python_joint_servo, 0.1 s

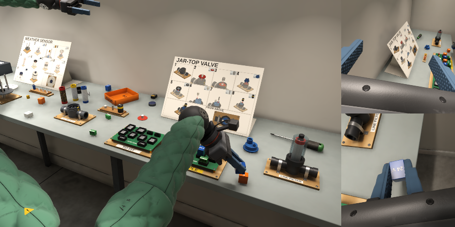R joints 25 72 -33 109 -154 81 82, 739 -666 84, 46 -56 -69, -77 -64 0, 21. L joints 120 64 -111 125 58 -10 -146, 743 154 482, 63 -76 -16, -77 -60 -21, 110. Torso joints 705. Base. Camera 137 -977 577, 62 64 -44, 72 -69 1
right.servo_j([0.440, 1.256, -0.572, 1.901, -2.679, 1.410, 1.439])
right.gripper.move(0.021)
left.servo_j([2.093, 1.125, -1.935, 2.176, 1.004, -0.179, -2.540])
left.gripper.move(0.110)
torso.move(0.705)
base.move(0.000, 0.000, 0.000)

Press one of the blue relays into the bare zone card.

right.servo_j([0.395, 1.295, -0.577, 2.024, -2.674, 1.361, 1.425])
right.gripper.move(0.000)
base.move(0.000, 0.000, -0.001)
